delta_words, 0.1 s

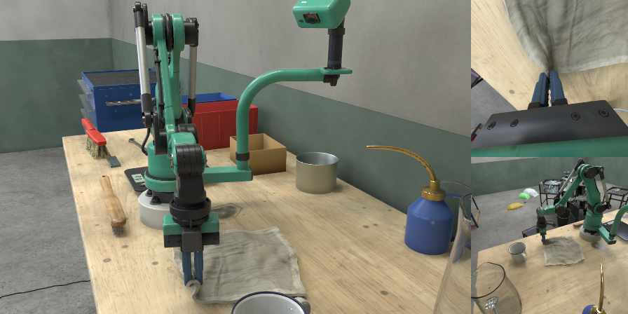R -65 364 566, 0 100 0, 99 0 12, 4. Camera 410, 0 30 95, 100 1 0

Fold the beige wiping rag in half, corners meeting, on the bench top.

R right 36 up 19 away 4 tipaway 0 close 2
